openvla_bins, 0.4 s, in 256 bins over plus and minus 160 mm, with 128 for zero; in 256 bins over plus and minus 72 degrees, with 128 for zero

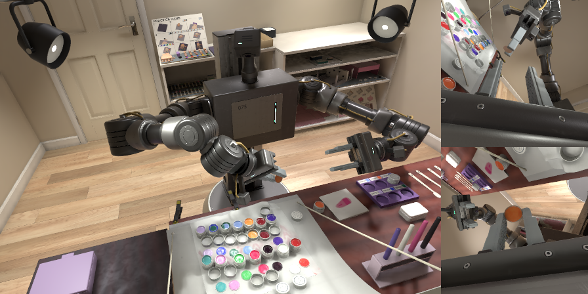R 154 78 729, 73 27 62, -67 43 60, 26. L 311 36 735, -97 20 -14, -22 -96 17, 37. Base. Camera 623, -8 -82 -57

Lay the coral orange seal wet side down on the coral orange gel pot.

179 107 126 158 161 106 54 128 128 128 128 128 128 87 128 128 128
